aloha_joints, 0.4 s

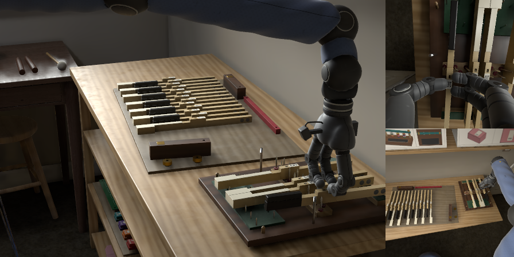R joints 101 47 -131 41 -75 29 -3, 858 -805 71, -3 0 -100, 3 100 0, 6, tips 0 -16 159, 15 13 160, -15 13 160. Torso joints 678. Base. Camera 173 -1884 714, 30 88 -37, 94 -33 -1
[1.765, 0.828, -2.285, 0.718, -1.301, 0.507, -0.059, 0.04, 0.000, -0.016, 0.159, 0.015, 0.013, 0.160, -0.015, 0.013, 0.160, 0.678, 0.000, 0.000, 0.000]

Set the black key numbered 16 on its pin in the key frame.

[1.800, 0.850, -2.276, 0.758, -1.307, 0.483, -0.065, 0.00, 0.000, -0.009, 0.154, 0.015, 0.007, 0.157, -0.015, 0.007, 0.157, 0.678, 0.000, 0.000, 0.000]
